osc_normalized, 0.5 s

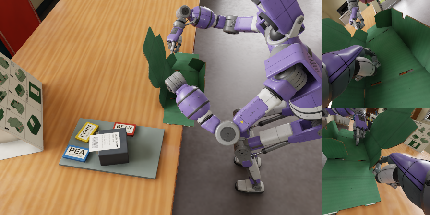R 554 -222 773, -15 28 -95, 51 85 17, 0, tips 33 78 95, 28 109 122, 5 40 64, -10 37 59. L 525 84 754, 1 -6 -100, -17 98 -6, 0, tips 33 -78 95, 29 -110 121, 5 -40 64, -10 -38 59. Base. Camera 467 1089 1737, 8 -68 -73, -99 -14 2

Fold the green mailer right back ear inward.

[-0.231, 0.164, 0.122, -0.201, 0.089, -0.129, 1.00, 0.000, 0.000, 0.000, 0.006, 0.005, 0.002, 0.000, 0.000, 0.000, 0.000, 0.000, 0.000, 0.000, 0.000, 0.000, 0.000, 0.000, 0.000, 1.00, 0.000, 0.000, 0.000, 0.001, -0.006, -0.002, 0.000, 0.000, 0.000, 0.000, 0.000, 0.000, 0.000, 0.000, 0.000]
